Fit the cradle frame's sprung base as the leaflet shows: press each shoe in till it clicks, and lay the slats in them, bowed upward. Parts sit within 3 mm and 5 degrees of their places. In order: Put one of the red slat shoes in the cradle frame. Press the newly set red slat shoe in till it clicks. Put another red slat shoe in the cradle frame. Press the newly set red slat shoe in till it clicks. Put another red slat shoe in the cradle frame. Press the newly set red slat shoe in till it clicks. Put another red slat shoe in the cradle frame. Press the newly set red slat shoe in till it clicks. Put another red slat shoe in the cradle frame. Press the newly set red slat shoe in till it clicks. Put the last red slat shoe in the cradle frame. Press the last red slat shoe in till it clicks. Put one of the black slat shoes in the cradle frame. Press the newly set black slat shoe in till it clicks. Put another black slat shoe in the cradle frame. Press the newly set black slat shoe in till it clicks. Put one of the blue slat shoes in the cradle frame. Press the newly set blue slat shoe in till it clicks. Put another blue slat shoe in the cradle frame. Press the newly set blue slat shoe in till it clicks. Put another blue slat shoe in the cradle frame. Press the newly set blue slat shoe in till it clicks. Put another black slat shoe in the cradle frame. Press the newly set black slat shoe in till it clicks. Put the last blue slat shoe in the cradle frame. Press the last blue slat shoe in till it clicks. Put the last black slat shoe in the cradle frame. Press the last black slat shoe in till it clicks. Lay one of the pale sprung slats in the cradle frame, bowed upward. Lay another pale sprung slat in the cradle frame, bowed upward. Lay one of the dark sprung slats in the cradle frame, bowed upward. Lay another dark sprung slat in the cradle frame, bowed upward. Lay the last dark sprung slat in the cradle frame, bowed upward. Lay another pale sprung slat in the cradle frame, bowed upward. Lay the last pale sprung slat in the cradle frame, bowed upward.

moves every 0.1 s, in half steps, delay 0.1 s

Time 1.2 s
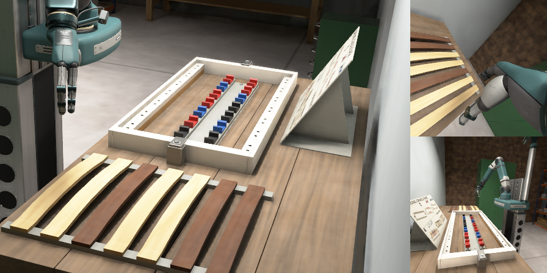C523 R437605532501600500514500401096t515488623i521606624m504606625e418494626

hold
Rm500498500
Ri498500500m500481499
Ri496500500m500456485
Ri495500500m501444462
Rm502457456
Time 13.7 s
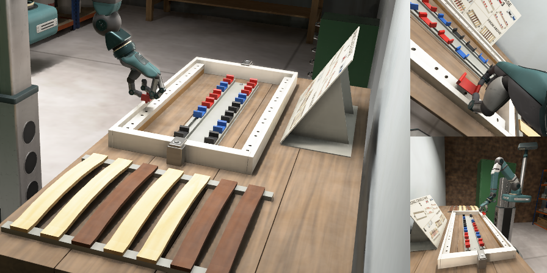C523 R468642635499600501596502474012t518528607i518565608m506545563e431501641

B532500497
B542500497
R500500504 B541500498
B531500498
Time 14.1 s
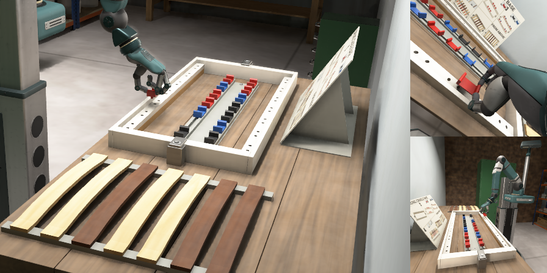C523 R472642649498600501596502473012t518528607i518565608m506545563e435501655

hold
hold
hold
hold
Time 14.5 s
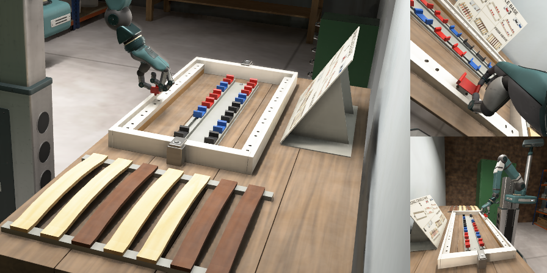C523 R473642652499600502596502473012t518528607i518565608m506545563e436501658

hold
hold
hold
hold
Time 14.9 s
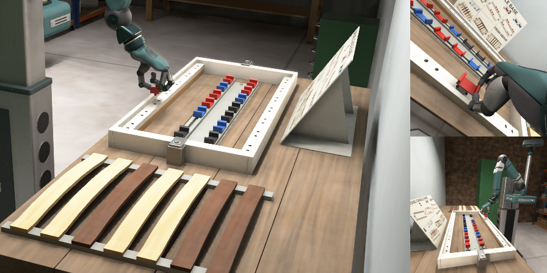C523 R473642652499600501596502473012t518528607i518565608m506545563e436501658

hold
R501514498500502500500
R501528498503504499500
R501532498
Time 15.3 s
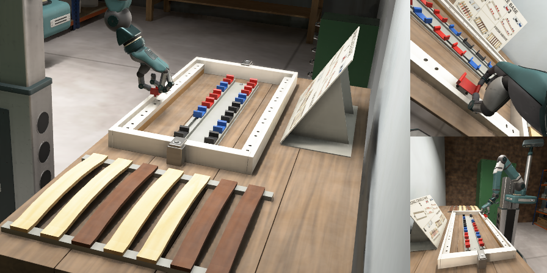C523 R473645652499600502596502471012t518528607i518565608m506545563e438504657

R501524498
R498518499
R498516499
R500510500
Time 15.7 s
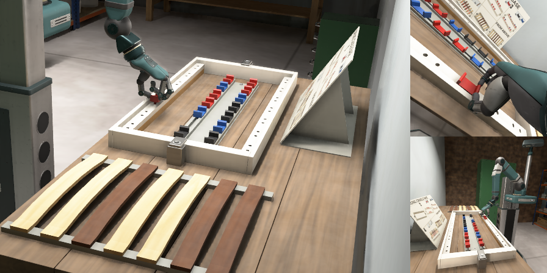C523 R473649652499600502596502471012t518528607i518565608m506545563e442508656

hold
hold
Rt500504499i501493497
Rt500501499i500498499
Rt500499500i500501500
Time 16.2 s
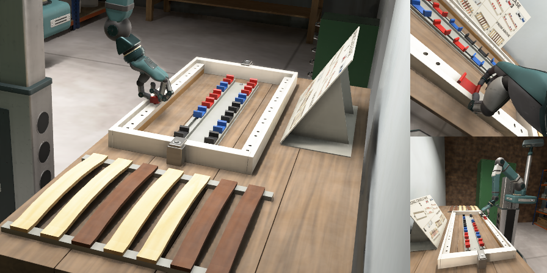C523 R473649652499600502596502471012t518528606i518565608m506545563e442508656

Rt500496500i500503500
Rt500494502i500505500
Rt499492500i499507499m500499505
Rt499493500i499505499m500500506
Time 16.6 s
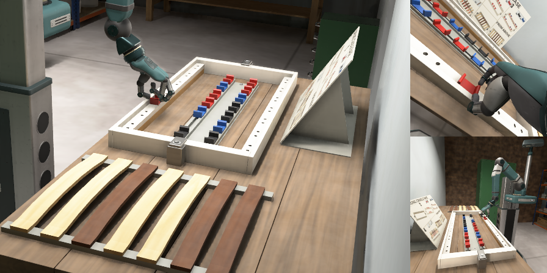C523 R473649652499600502596502471019t517524606i518570608m506545564e442508656

Rt499494500m500500506
R500498500t499496500m500500506
R498486504m500499505
R493476510498496499500t500501500i500499500m500499504
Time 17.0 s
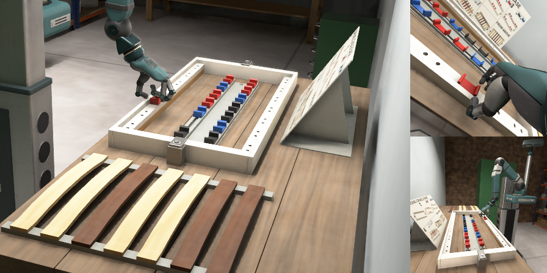C523 R473649652499600503596502471026t516518606i517573608m506544572e441507656

R483482527496490498500t500503500
R474498541496484498500t501504500m500500501
R479520534496488498500t500503500
R492534516
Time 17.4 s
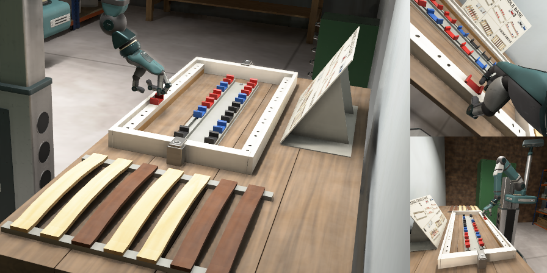C523 R469648658500600500598500479022t517521606i517572607m506543574e442507660

R498536504
R499530502
R499526502500500500500
R496530503i499502502
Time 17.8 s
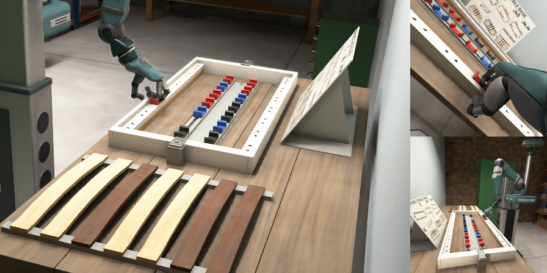C523 R469653658502600500598498479020t516522606i517570604m506544574e446513659

R496528503i499502504
Ri499503506
Ri498504507
Ri498504508
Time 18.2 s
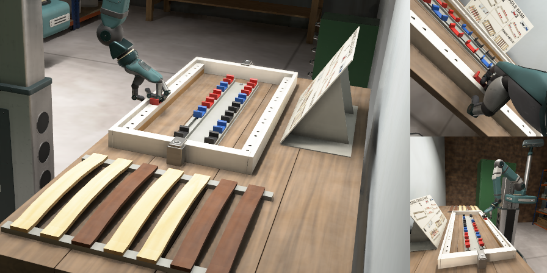C523 R469653658504600500598497479020t516522606i518570603m506544574e447514659

Ri498505509m500500501
Ri498505509
R495522502t500499500
R495510502i498507509
R497492501i498508509
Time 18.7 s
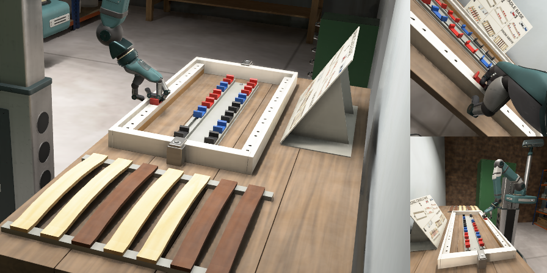C523 R469653658504600500598496478020t516522606i517570605m506544575e446513659

R512468494500498509500i498508508
R532452484501500507500i498508505
R559462468501504507500i500501499
R581484459503506508500i501497496
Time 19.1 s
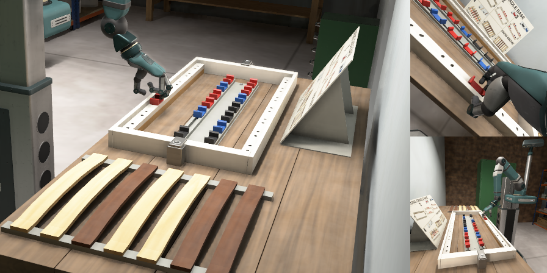C523 R473646657499600500598501478025t516521606i515578614m506544575e440505660

R595504454503508508500i501496496
R596510452502506505500i501496496
R588514451499506502500
R580516454500504500500
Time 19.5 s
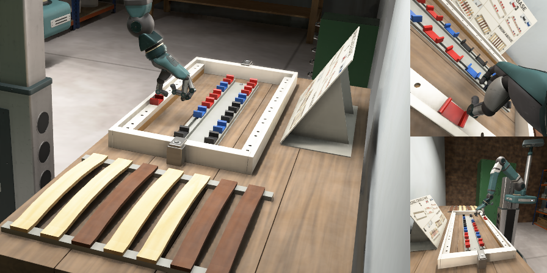C523 R492647648495600502596506474022t516521606i516573609m506544575e442509656

R563516466
R544512477499502497500
R521504488499502497500
hold
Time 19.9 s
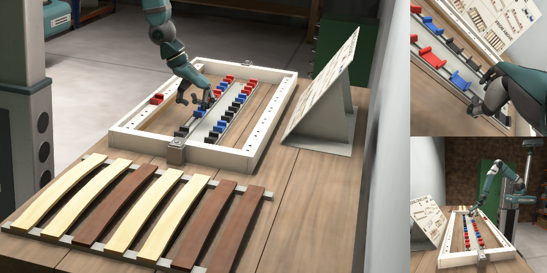C523 R504650641495600502596506472022t516521606i517573608m506544575e446514654

hold
hold
hold
B505500500
B515500500
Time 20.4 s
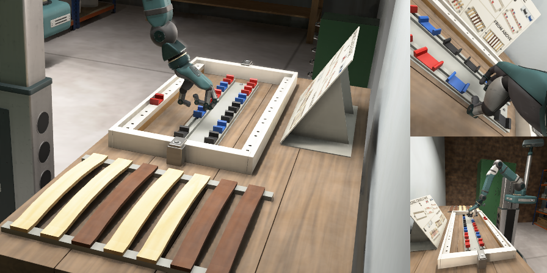C523 R504649641495600502596505471022t516521606i517573608m506544575e446514655

B527500500
B537500499
B547500499
B555500499
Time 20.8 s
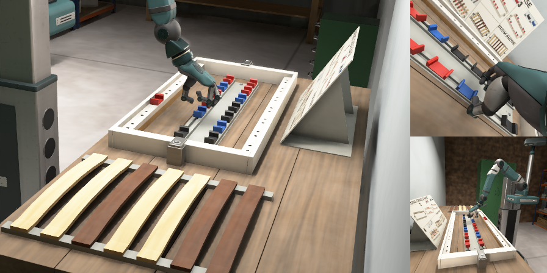C523 R507649653495600502596505472022t516521606i517573608m506544575e450514668

B562500499
B567500499
B570500500
B571500500
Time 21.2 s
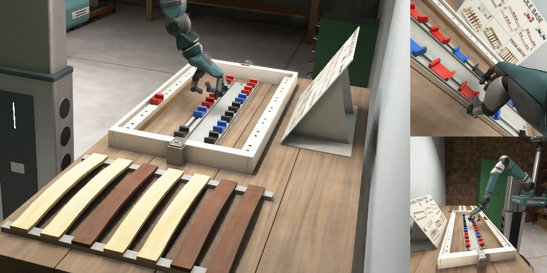C523 R515649677495600502596505471022t516521606i517573608m506544575e457514694

B571500500
B569500499
B565500499
B558500499
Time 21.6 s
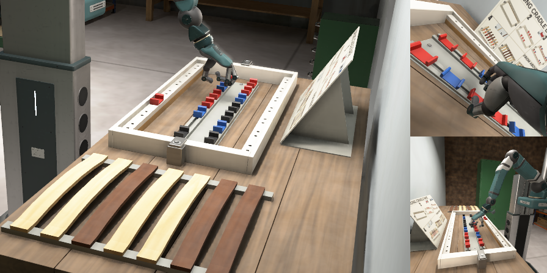C523 R523649705495600502596505471022t516521606i517573608m506544575e465514721

R499500497 B550500500
B541500500
B532500500
B521500500
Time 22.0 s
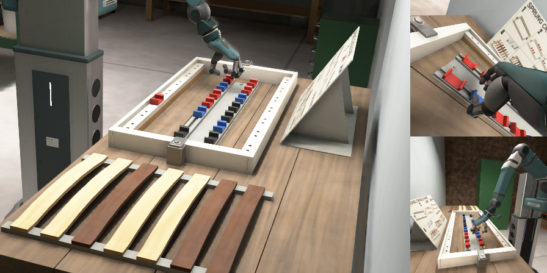C523 R528650723495600502596505471022t516521606i517573608m506544575e471514738

hold
hold
hold
hold
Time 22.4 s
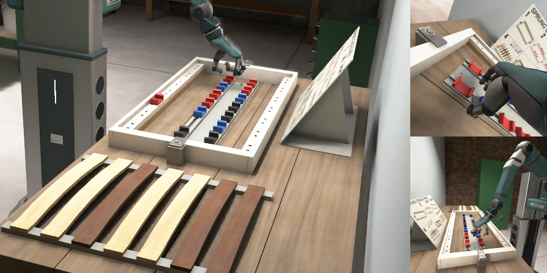C523 R529649726495600502596505471022t516521606i517573608m506544575e471514740

hold
R499512502
R501524503
R502532505
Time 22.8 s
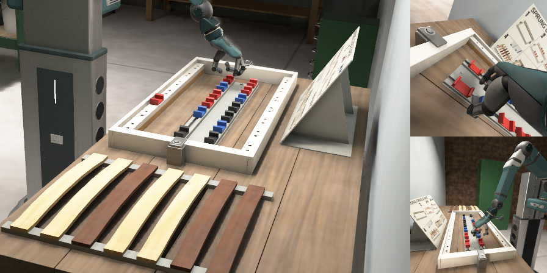C523 R529651727495600502596505471022t516521606i517573608m506544575e472516740

R501530507500500500500t501502500i501495500
R500520504
R499510502t501503500i501495500
Rt500504500i500495500
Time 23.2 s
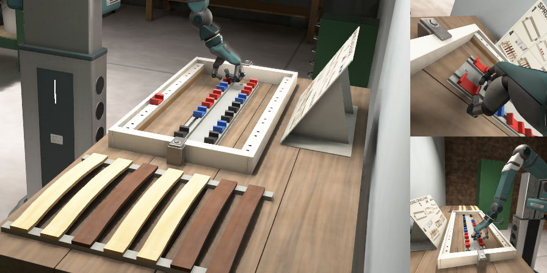C523 R530656728495600502596505471018t517523606i517568608m506544575e475519739

Ri500495500
R500500500t500503500i500495500
Rt500501500i500499500
Rt500501499i500498498m500500499
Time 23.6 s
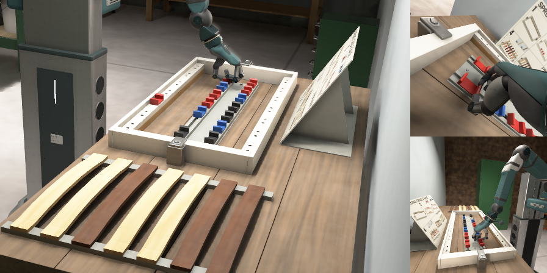C523 R530656728495600502596505471013t517526607i517564608m506544575e475519739

Rt500504498i501495497m500500497
R500498500t500506498i501493497
R500482500m500500497
R497462501t501506498i502491497m500500497
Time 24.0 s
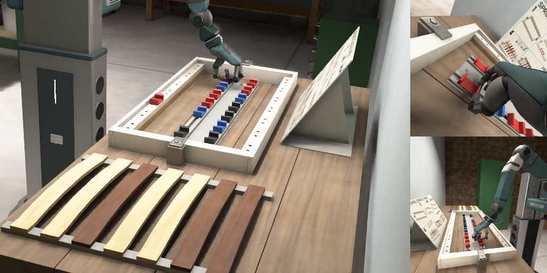C523 R530655728495600502596505471012t517527606i518564608m506544572e474518740

R482442505m500500497
R460436510498500499500m500500497
R429452519498498499500m500500497
R403476527496498498500
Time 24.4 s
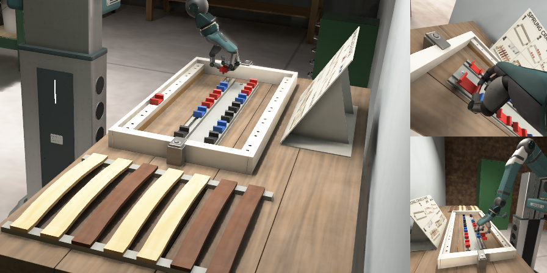C523 R522644730496600502596504472011t518528607i518564609m506544568e467507742

R393492529m500500497
R397496526499500497500
R417496521498500499500m500500497
R444498516498498499500
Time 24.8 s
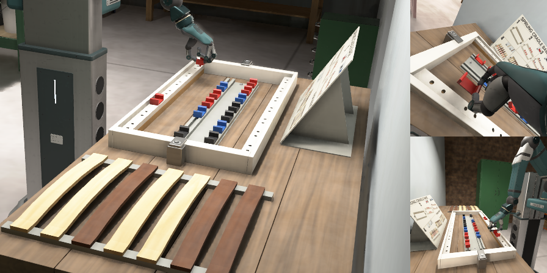C523 R501642735498600500596502472011t518528607i518564609m506544565e462502743

R472500509
Rm500501499
hold
hold
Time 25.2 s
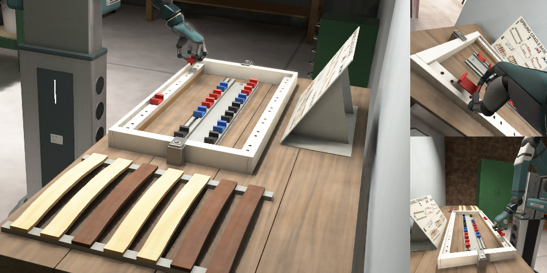C523 R498642736498600499596501473012t518528607i518564609m506544563e462501743

B497500499
B488500500
B475500500
B462500501
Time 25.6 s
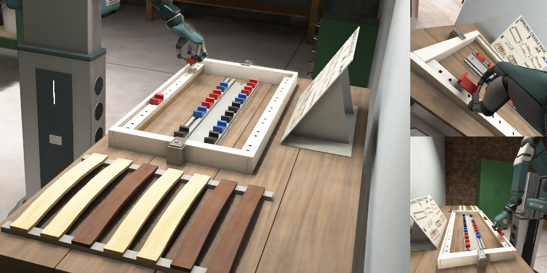C523 R497642732498600499596502473012t518528607i518564609m506545563e460501738

B451500500
B442500501
B436500501
B433500501
